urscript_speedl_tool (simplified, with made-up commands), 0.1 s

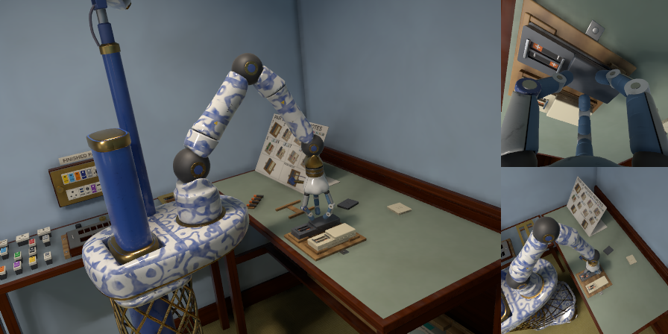R 148 689 1346, 0 100 0, 89 0 45, 35, tips 0 -26 147, 22 13 148, -22 13 146. Base. Camera 760, -4 34 94, 99 13 0

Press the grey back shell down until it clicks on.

speedl(in_tool([0.001, 0.001, 0.014, 0.00, 0.00, 0.00]), a=5)
rq_move(192)
set_thumb([0.000, 0.000, 0.000])
set_index([0.000, 0.000, 0.000])
set_middle([0.000, 0.000, 0.000])
set_base([0.000, 0.000, 0.00])
